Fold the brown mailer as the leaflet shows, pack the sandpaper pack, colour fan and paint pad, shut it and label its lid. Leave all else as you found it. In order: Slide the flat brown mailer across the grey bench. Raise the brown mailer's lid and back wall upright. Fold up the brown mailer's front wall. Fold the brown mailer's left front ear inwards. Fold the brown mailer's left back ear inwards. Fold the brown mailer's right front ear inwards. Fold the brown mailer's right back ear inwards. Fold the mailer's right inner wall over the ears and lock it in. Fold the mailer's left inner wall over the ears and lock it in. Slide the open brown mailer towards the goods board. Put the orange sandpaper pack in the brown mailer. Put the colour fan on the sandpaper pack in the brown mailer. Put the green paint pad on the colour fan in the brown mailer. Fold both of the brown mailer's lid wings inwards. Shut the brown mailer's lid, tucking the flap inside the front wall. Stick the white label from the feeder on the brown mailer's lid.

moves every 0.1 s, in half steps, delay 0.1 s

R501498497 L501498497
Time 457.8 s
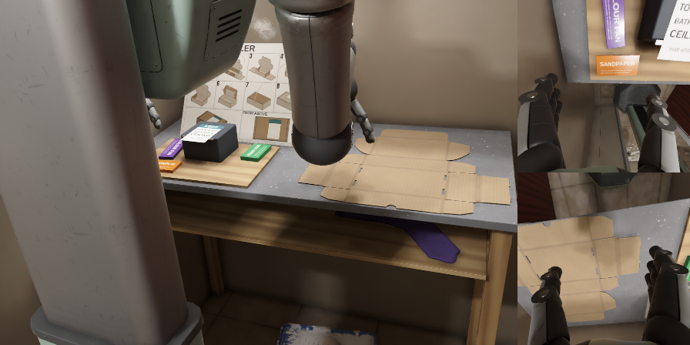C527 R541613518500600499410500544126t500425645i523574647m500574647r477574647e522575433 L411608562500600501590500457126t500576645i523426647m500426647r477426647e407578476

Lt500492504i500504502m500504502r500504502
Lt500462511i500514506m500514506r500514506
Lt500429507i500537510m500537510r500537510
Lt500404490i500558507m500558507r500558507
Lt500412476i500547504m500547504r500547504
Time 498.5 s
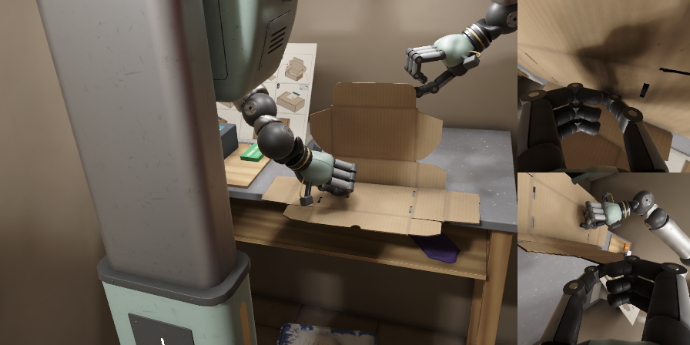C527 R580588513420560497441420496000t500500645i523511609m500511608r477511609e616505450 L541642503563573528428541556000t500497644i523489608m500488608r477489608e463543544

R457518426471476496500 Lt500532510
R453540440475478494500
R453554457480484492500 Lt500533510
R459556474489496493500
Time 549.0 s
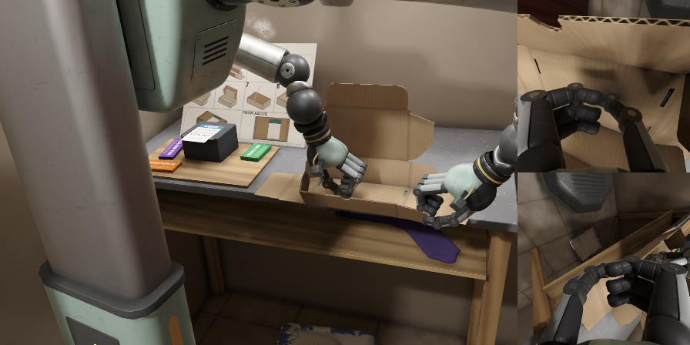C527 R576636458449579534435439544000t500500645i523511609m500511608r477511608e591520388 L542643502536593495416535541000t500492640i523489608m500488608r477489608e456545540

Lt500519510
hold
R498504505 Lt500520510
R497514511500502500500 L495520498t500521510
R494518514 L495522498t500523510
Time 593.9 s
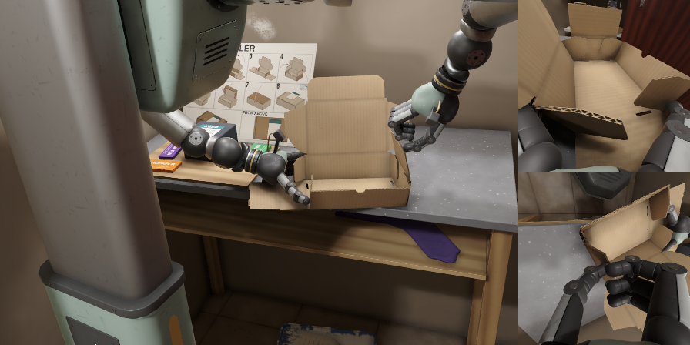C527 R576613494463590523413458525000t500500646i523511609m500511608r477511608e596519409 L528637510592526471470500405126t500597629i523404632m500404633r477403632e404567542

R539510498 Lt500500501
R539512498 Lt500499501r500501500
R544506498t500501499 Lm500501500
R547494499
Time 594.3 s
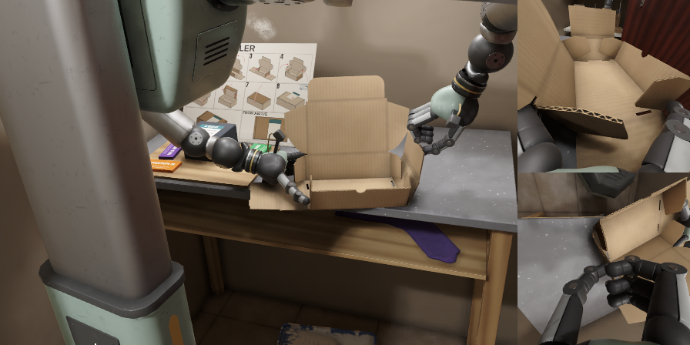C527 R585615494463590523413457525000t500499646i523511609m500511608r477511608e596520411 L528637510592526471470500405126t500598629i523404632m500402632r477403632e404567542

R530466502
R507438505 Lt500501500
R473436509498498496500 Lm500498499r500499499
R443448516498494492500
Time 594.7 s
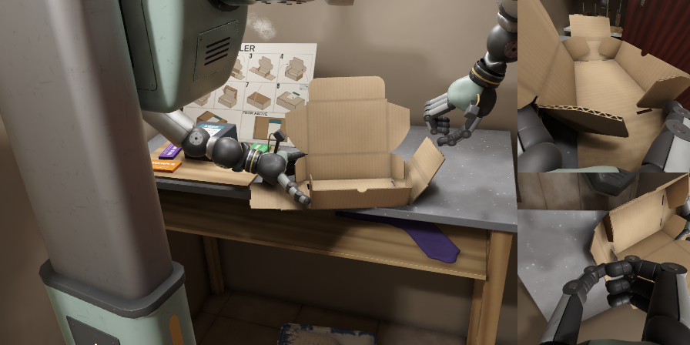C527 R592609494463590523413457525000t500500645i523511609m500511608r477511608e596518411 L528637510592526471470500405126t500597630i523404632m500405633r477404633e404567542

R418472519497490490500e502488517 Lt500501499i500499499m500497499r500498499
R400490524496488488500 Lm500499499
R390500527496486488500 Li500498499
R389502525496486488500 Li500498499
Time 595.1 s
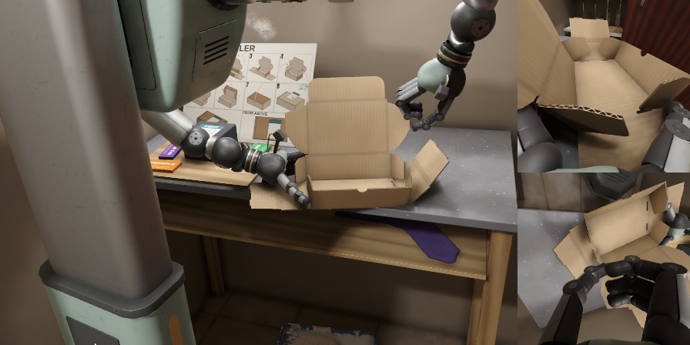C527 R577602498468593519409464520000t500500645i523511609m500511608r477511608e596515414 L528637510592526471470500405126t500598629i523404632m500402632r477403632e404567541

R401516521498490487500
R411536519499492489500
R438546511499494494500
R465548507
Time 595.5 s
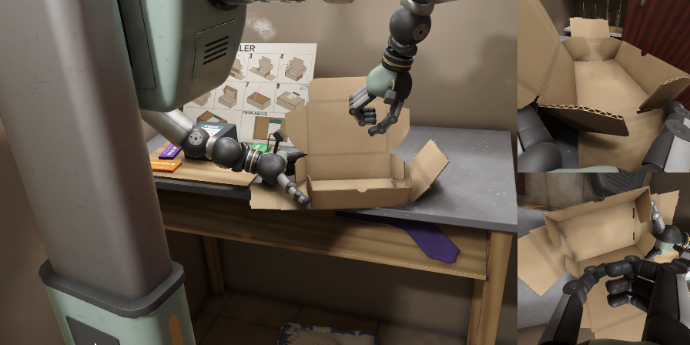C527 R555607503475596515405473513000t500500645i523511609m500511608r477511608e595519426 L528637510592526471470500405126t500599629i523402631m500404632r477402632e404567541

R485530501499500498500e496512518
R495510498e498502510
Re500496504 Li500501500
hold
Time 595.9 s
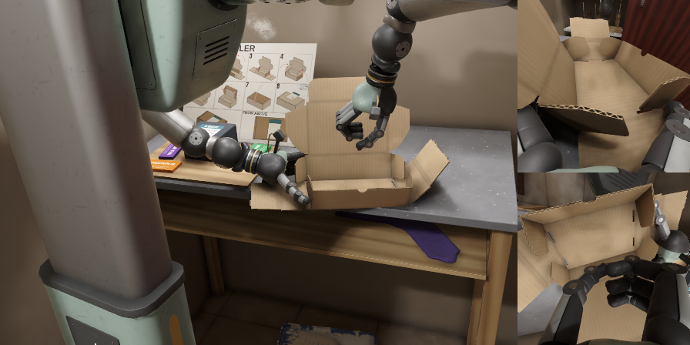C527 R551614504476596513404475512000t500500645i523511609m500511608r477511608e594522430 L528637510592526471470500405126t500599629i523402631m500404632r477402632e404567541

hold
R502524499501500502500 L494498501i500498499m500498499
R506552499501498502500 L487498502t500504496i500493496m500494496r500495497
R509574500501498502500 L484498504i500494496
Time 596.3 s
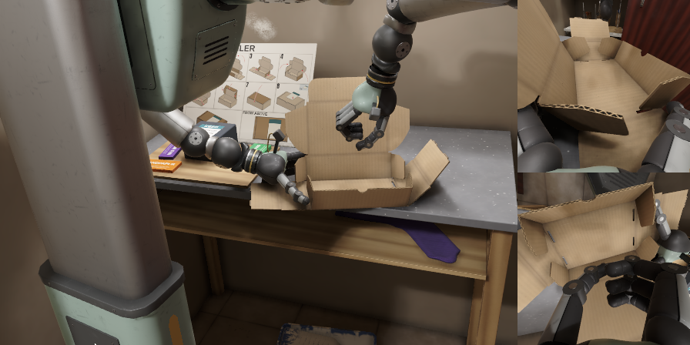C527 R551615505476596514404474512000t500500645i523511609m500511608r477511608e594522430 L527637511592526471470500405126t500599629i523404632m500404632r477402632e404567542

R510584502502498504500 L484498504
R508586498501498506500 L484498504
R504580498501498506500 L483500502
R499560498 L483500502
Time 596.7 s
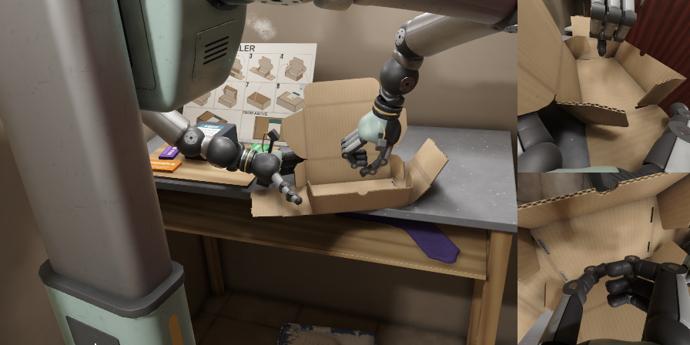C527 R553633505472595513405471511000t500500645i523511609m500511608r477511608e592531432 L524636512592526471470500405126t500602625i523398629m500399630r477397628e401566542

R499536498 L486498503
R499526498 L486498503
R499524498e495508512 L485498501500498500500
R496520497 L485500492500488500500
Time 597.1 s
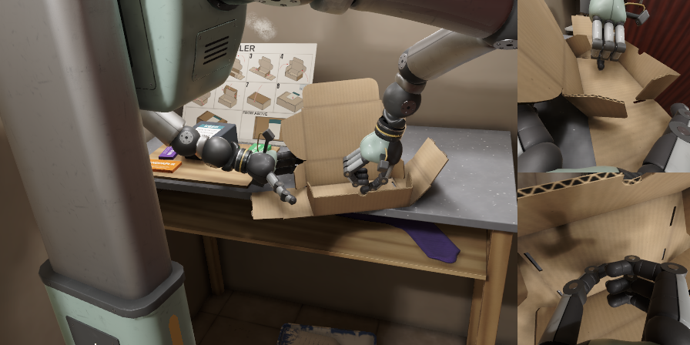C527 R554643505471595514405469510000t500503643i523511609m500511608r477511608e590536433 L521637512592526471470500405126t500602625i523399629m500399629r477397629e399565542

R494514496t500495503 L489500483502478499500
L491500478502476499500
Rt500492505 L490500476500474500500e484526472
Rt500490506 L488500477500472500500e486528469
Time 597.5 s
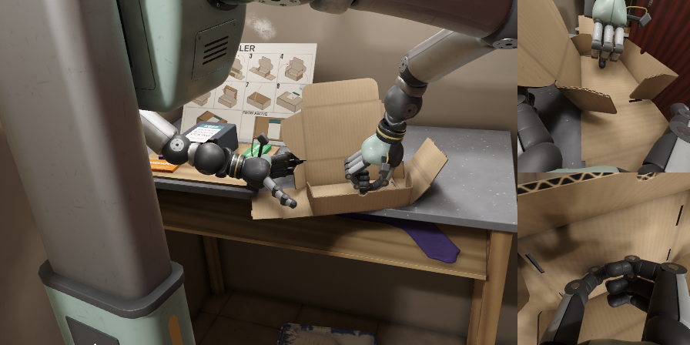C527 R554644505471595514405469510000t500507640i523511609m500511608r477511608e590536434 L519637510595526484483500401126t500602625i523399629m500399629r477397629e394569538

Rt500489507 L489498479499474498500
Rt500488508 L494498488
Rt500487508 L497498495500494500500
Rt500486508
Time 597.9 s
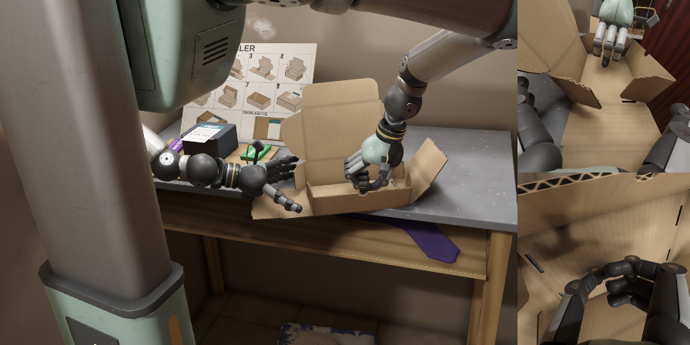C527 R554644505471595514405469510000t500506640i523511609m500511608r477511608e590536434 L517637506597526499499500400126t500602625i523399629m500399629r477397629e392574532

Rt500485509
Rt500484509
Rt500482509
Rt500481510
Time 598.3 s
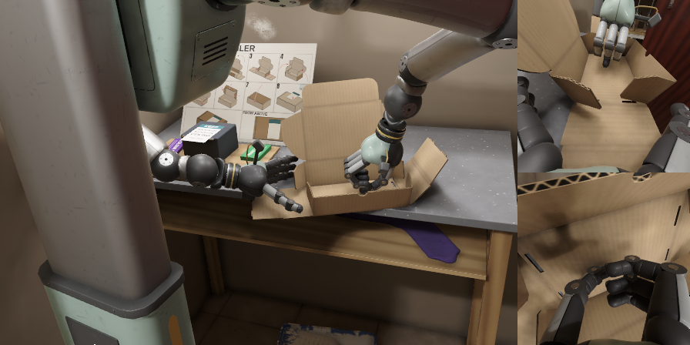C527 R554644505471595514405469510000t500506642i523511609m500511608r477511608e590535434 L517637506596526501501500400126t500602625i523399629m500399629r477397629e392574532

Rt500480510
Rt500478510
Rt500478510
Rt500477510
Rt500476510
Rt500475510 L507498496
Rt500474510 L523500493500496500500
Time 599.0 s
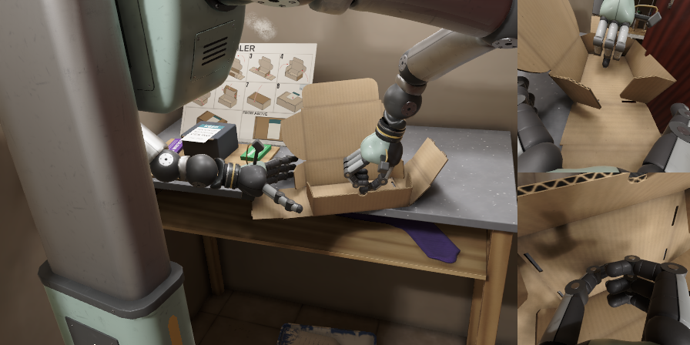C527 R554643505470594514405469510000t500504643i523511609m500511608r477511608e590535434 L517637506597526501501500400126t500602625i523399629m500399629r477397629e392574532

Rt500474510 L530500493
Rt500473510 L528500497500496500500
Rt500472510 L518498500
L506500499
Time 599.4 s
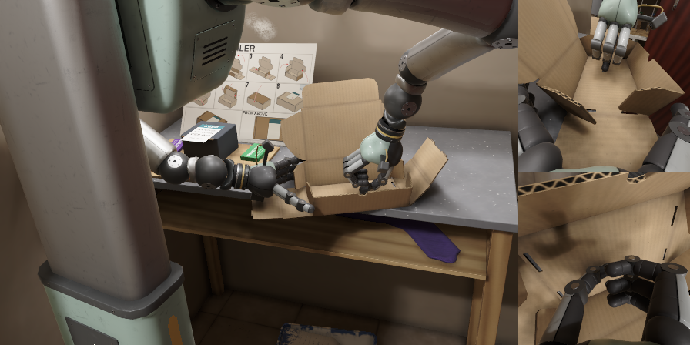C527 R553643505470594514406469510000t500504643i523511609m500511608r477511608e590535434 L523637505597526503503500400126t500602625i523399629m500399629r477397629e396576530

Rt500471510 Li500499499
hold
Rt500470511
Li500498499
hold
Rt500470510 L503500501i500499499
hold
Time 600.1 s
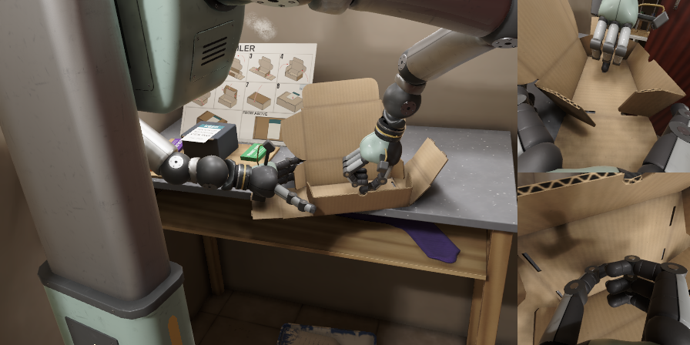C527 R553643505470594514406468510000t500502644i523511609m500511608r477511608e590535434 L523637505597526503503500400126t500602625i523396628m500399629r477397629e396577529

Rt500470510
Li500501500
Rt500469510
Lt500498501i500501501m500502501r500502501
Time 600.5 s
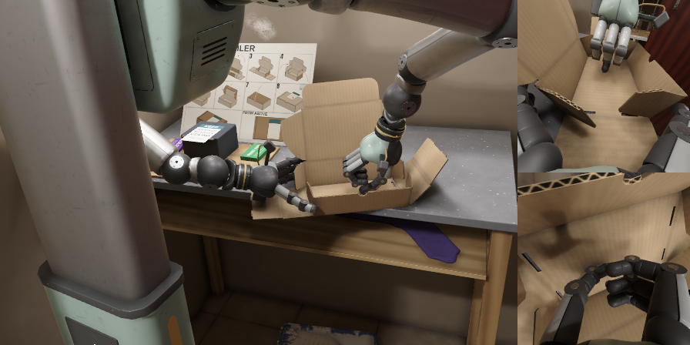C527 R553643505470594514406468510000t500502644i523511609m500511608r477511608e590535434 L524637505597526503504500400126t500602625i523399629m500399629r477397629e397577529

Lt500495505i500504503m500506504r500507504
L501500497t500492508i500506504r500510506
L500498496t500490509i500509505m500506503r500511506
Rt500469509 L502498495t500498502i500505503m500505503r500505503
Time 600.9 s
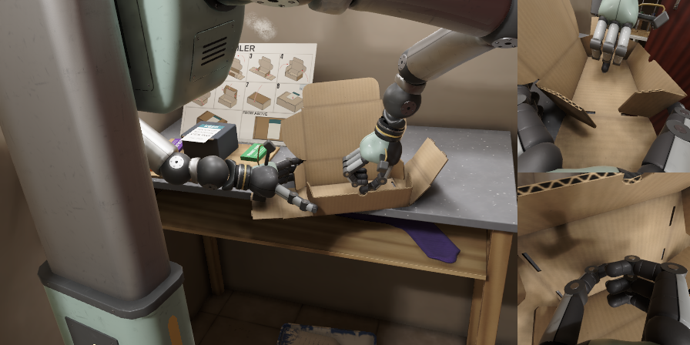C527 R553643505470594514406468510000t500502644i523511609m500511608r477511608e590535434 L524637505597526503503500400126t500598629i523403632m500404633r477405633e397577529

Lt500501499i500505503m500505503r500504503
L502500499t500497502i500501500m500500501r500501500
Rt500471509 Lt500492506i500502502m500501501r500503502
Lt500487508i500504503m500504502r500505503
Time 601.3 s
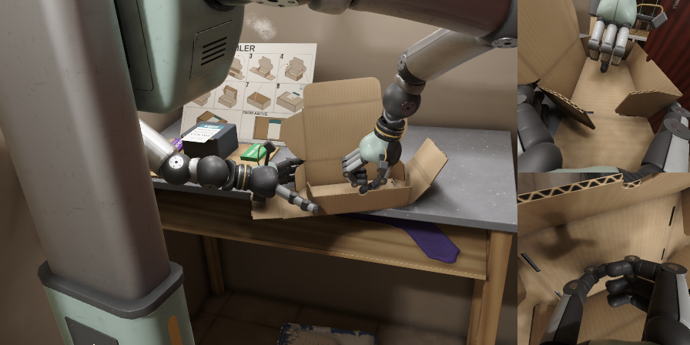C527 R553643505470594514406469510000t500500644i523511609m500511608r477511608e590535434 L524637504597526503503500400126t500596631i523407634m500408635r477410636e397577529

Lt500487508i500505503r500506503
Lt500488507i500507503m500506503r500506503
Lt500492505
Rt500472510 L503500501t500496503i500502501m500502501r500501501
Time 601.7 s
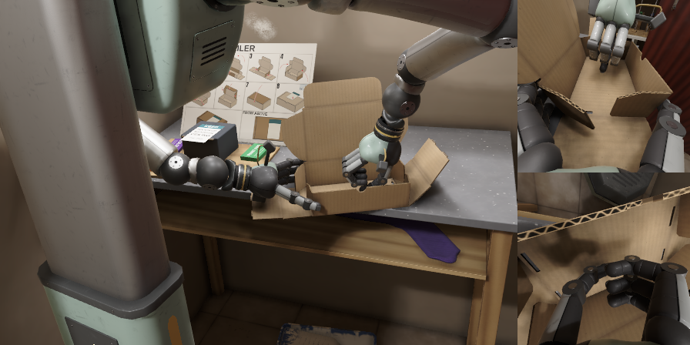C527 R553643505470594514406469510000t500500643i523511609m500511608r477511608e590535434 L523637504597526503503499400126t500586638i523412637m500413638r477416639e396577529

Lt500498501
Lt500499501
R503514496 Lt500499500m500499500
R502502495t500473510 Lt500501500i500500501r500499500
R503486496 Lt500501499m500498499
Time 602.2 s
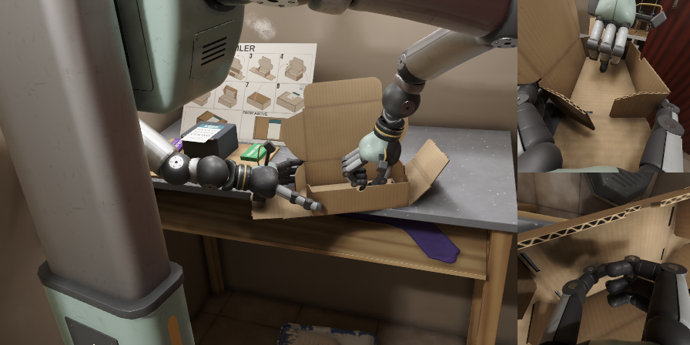C527 R553642505470594514406469510000t500499644i523511609m500511608r477511608e590535434 L524637504597526503503499400126t500585638i523412637m500414638r477416640e397577529

R502468495 Lt500502499i500499500r500498499
R504452494t500481505 Lt500501500r500499500
R502434495t500496501
R505418497t500513496
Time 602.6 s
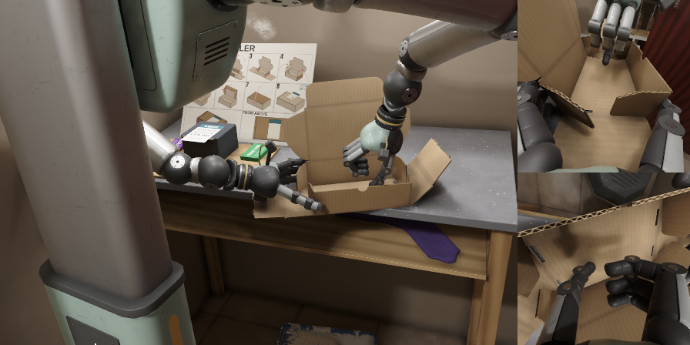C527 R554634504471595514405469510017t500476653i523511609m500511608r477511608e592532432 L524637504596526503503500400126t500588637i523411637m500412638r477414639e397577529

R512406496500500500500t500519494 Li500501501m500501501r500501501
R529412496501504502500e512454480 Lt500498501i500502501r500502501
R554426500502508504500t500514495
R572446501503512505500 Lm500501501
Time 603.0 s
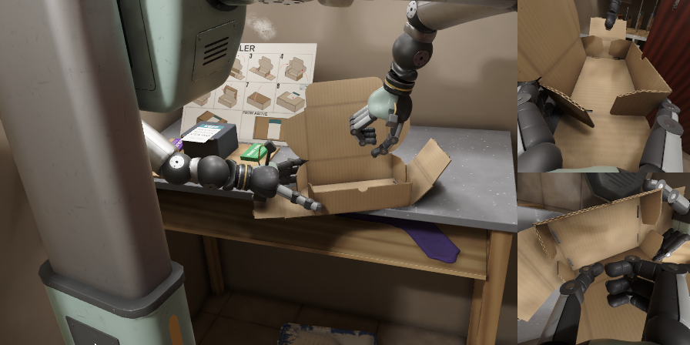C527 R559616504471594515406469512001t500492648i523511609m500511608r477511608e595523426 L524637504596526503503500400126t500587638i523411638m500413638r477415640e397577529

R588460505503514505500
R593472506505514504500
R596478507505516504500
R598488506505514504500
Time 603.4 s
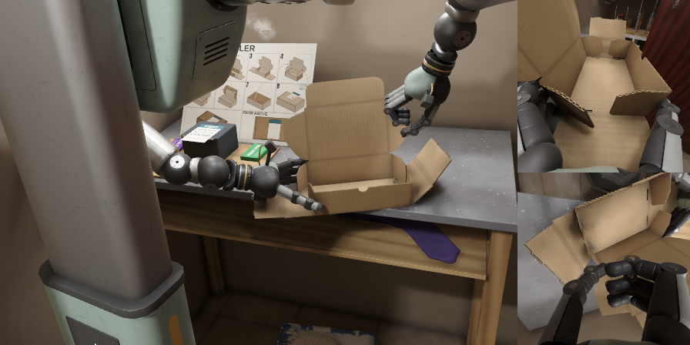C527 R579608505469593521409465521000t500499646i523511609m500511608r477511608e596518420 L524637504596526503503500400126t500587638i523412638m500413639r477416641e396577529

R595506505503512505500
R585524504503510505500
R572538504502508504500
R544548502501506502500
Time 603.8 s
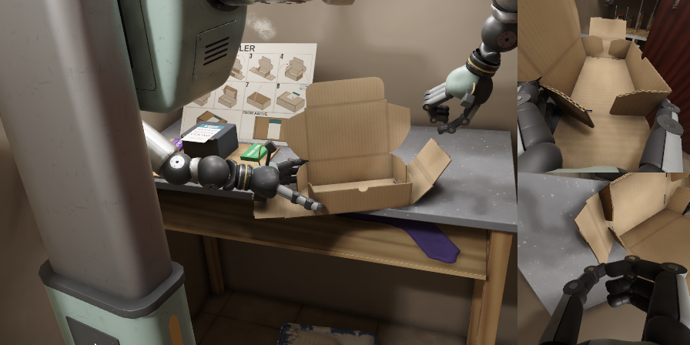C527 R599611507467591526413460528000t500499646i523511609m500511608r477511608e596519422 L524637504596526503503500400126t500587638i523412638m500414639r477416641e396577529

R507554501
R486556498502500499500e496522513
R483548497503500501500
R486532498 Li500501501
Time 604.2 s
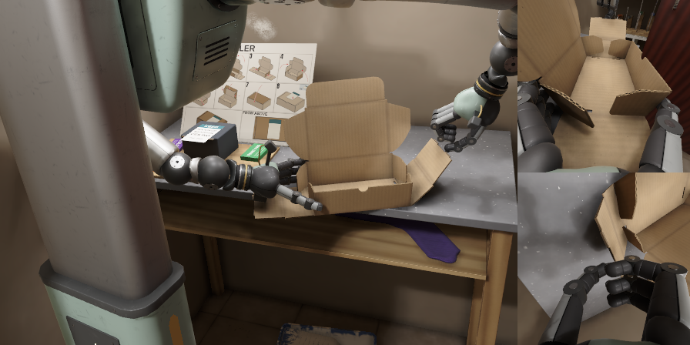C527 R601623507466590527414458529000t500499646i523511609m500511608r477511608e595523427 L524637504596526503503500400126t500587638i523412638m500414639r477416641e396577529

R493514499
hold
Li500502501
hold
R488492499499498498500
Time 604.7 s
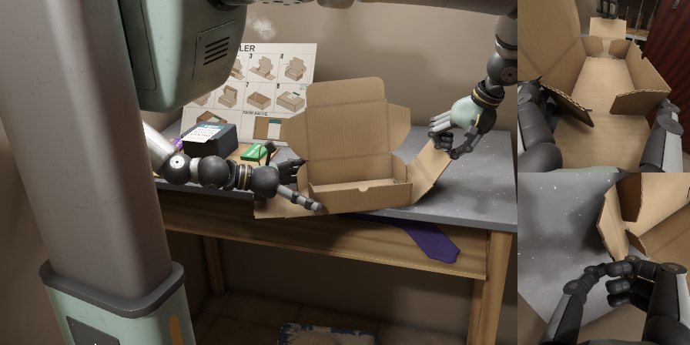C527 R600626507465590528414458529000t500499646i523511609m500511608r477511608e594526427 L524637504596526503503500400126t500587638i523412638m500414639r477416641e396577529

R472484503498496496500
R459476503498496496500
R457470499
R459470499
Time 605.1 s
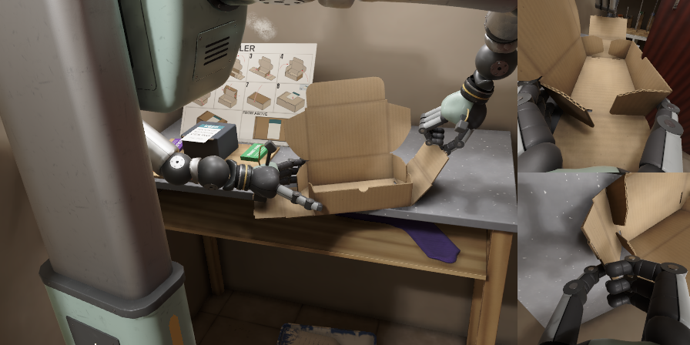C527 R594622507467591526412460527000t500499646i523511609m500511608r477511608e595524426 L524637504596526503503500400126t500587638i523413638m500414639r477416641e396577529

R457474499
R454480499t500501499
R452482498
R452486498
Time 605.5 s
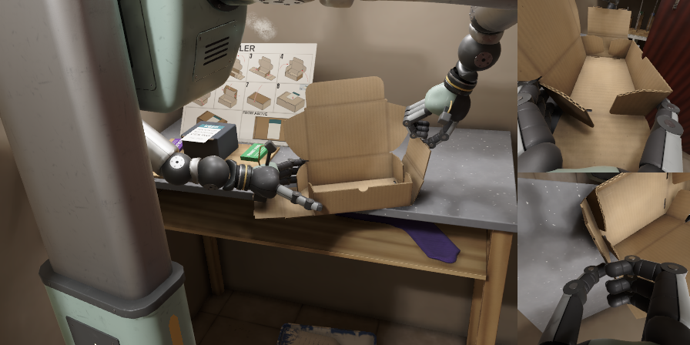C527 R585617507467591526412460527000t500500645i523511609m500511608r477511608e595523421 L524637504596526503503500400126t500587638i523413638m500414639r477416641e396577529

R454488499
R465492498
hold
hold
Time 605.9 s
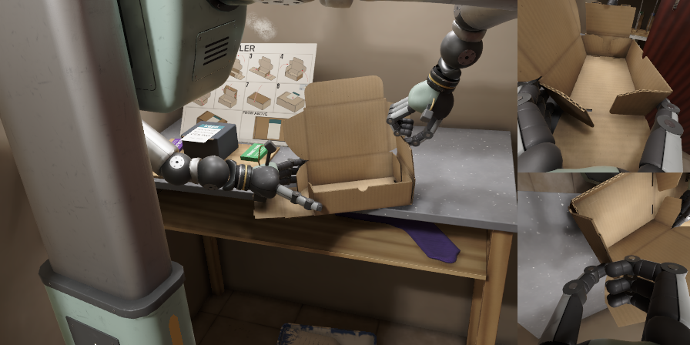C527 R577615507467591526412460527000t500500645i523511609m500511608r477511608e595523419 L524637504596526503503500400126t500587638i523413638m500414639r477416641e396577529

hold
R498498501 L497498499t500496502i500502501m500502501r500502501
R500498500 Lt500491505i500505503m500505503r500505503
R504498498t500501500 Lt500485507i500508504m500508504r500508504
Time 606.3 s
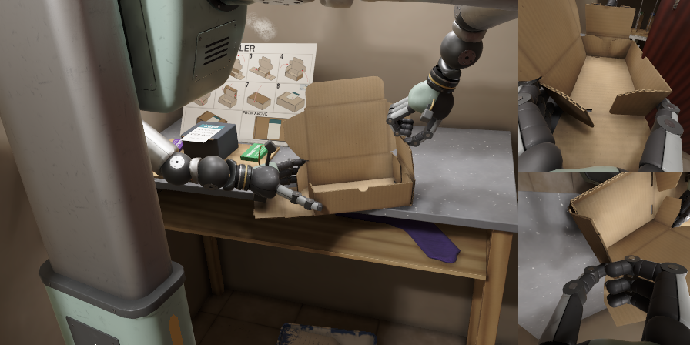C527 R578616507467591526412460527000t500500645i523511609m500511608r477511608e595523419 L524637504596526503503500400126t500586638i523413638m500414639r477417641e396577529

R504498498 L498498496t500486506i500509504m500507503r500507503
R504500500 Lt500487506i500509505m500506503r500507503
R504500500 Li500507504m500505502
Lt500492504i500507504m500507504r500508504
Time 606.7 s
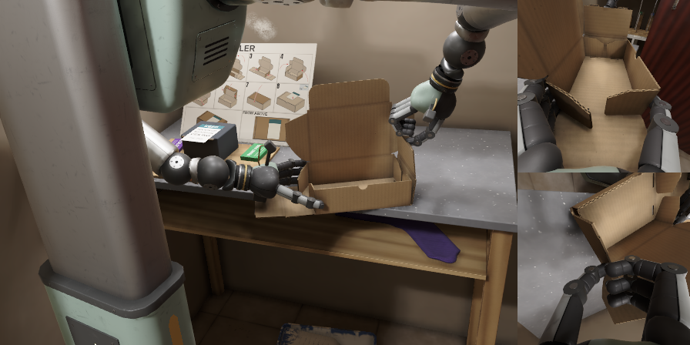C527 R579616507467591526412460527000t500500645i523511609m500511608r477511608e595523419 L524637504596526503503500400126t500575644i523420642m500421643r477423644e396577529

Lt500491503i500507503m500508504r500509504
Lt500489504i500507503m500509504r500512505
Lt500490504i500505503m500509504
Lt500494503i500502502m500506503r500510504
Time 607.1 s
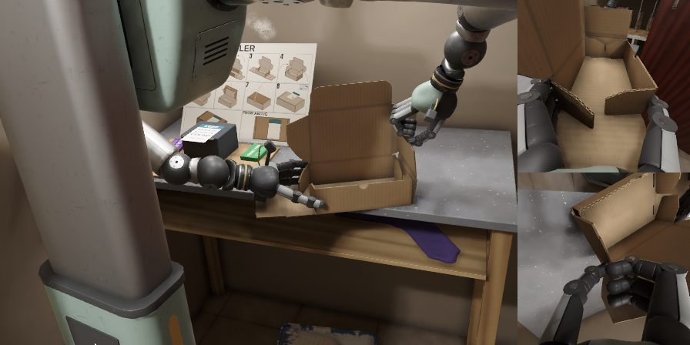C527 R579616507467591526412460527000t500500645i523511609m500511608r477511608e595523420 L524636504596526503503500400126t500574645i523425645m500425645r477425646e396577529

Lt500496502i500500501m500504503r500508503
L499500498500502500500t500497502i500499500m500503502r500506502
R495498496500502500500 L498500501500506500500t500497501m500502501r500504502
R495498491501504502500t500500499 L496500506500508500500t500498501r500504501
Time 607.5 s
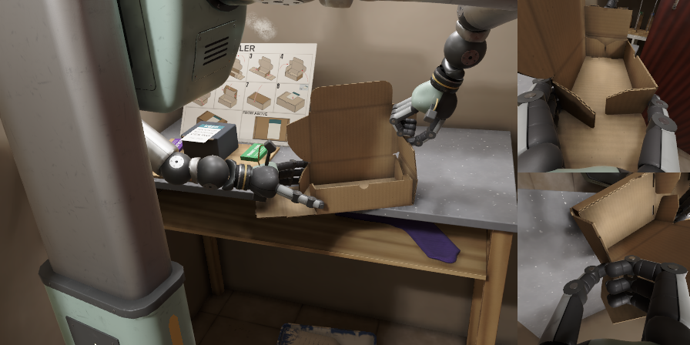C527 R579616507467591526412460527000t500500645i523511609m500511608r477511608e595523420 L524636504597526502503500400126t500576645i523424645m500425646r477426646e396577529

R495498487501504502500 L496500513500512500500i500501501m500501500r500503501e506480524
R495498485501506502500 L493500517500516500500m500500499e507476530
R492498484501508502500 L493498522500516500500t500497501i500501500r500502501
R490498480501508502500 L494498523500518500500
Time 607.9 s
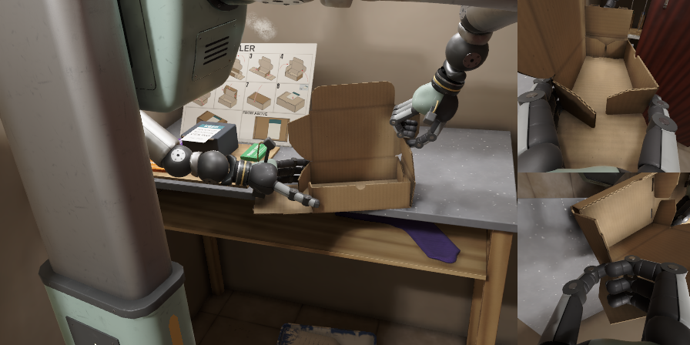C527 R579616504467590528414459531000t500500644i523511609m500511608r477511608e595522416 L523637506596526493493500400126t500578644i523424646m500426646r477427646e397573533

R490498480500508500500t500500501 L496498522500520500500t500498501i500501500r500501500
R490498480500510500500 L495498521500520500500
R489498479501510502500 L497498520500520500500
R487498480501508502500 L497498520500518500500m500500501
